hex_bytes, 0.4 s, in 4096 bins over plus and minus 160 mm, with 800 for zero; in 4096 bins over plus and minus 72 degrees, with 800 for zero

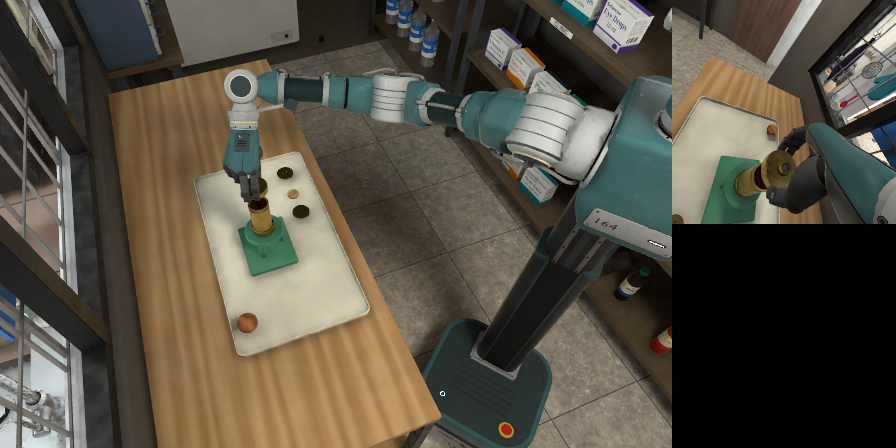R -193 816 713, -1 100 0, -6 0 -100, 51, tips 16 14 124, 24 79 125, 6 81 125, -10 43 56, -22 42 51. Base. Camera 1861, -1 81 59, 100 1 0

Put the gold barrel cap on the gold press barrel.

7F98029FC8008008009EF800800800800800800800800800800800800800800800800800800
